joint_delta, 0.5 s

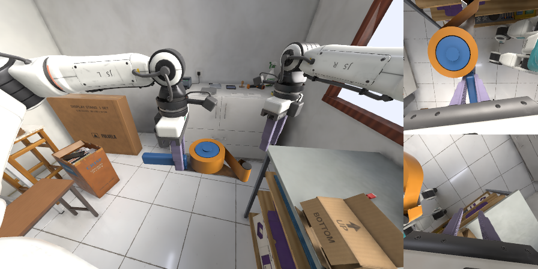R joints 113 -4 -116 41 -55 91 -23, 578 -24 196, 0 0 -100, 89 -46 0, 46. L joints 119 51 -101 116 -69 93 -6, 386 212 186, 0 0 -100, -94 -35 0, 22. Torso joints 317. Base. Head 24 34. Camera 151 36 484, 75 34 -57, 41 -91 0

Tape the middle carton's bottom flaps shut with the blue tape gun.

R502502500506500498503500 L502505502504500498501478 B445500499
